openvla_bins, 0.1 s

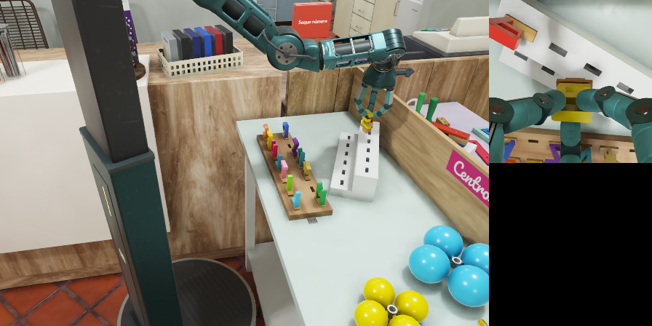R 381 -156 1111, -1 77 64, -31 60 -74, 14, tips 0 -14 152, 13 8 151, -15 9 152. Base. Camera 677, -1 -83 -56

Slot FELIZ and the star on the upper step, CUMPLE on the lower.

135 125 134 129 147 147 0 128 128 128 128 128 128 128 128 128 128 128 128
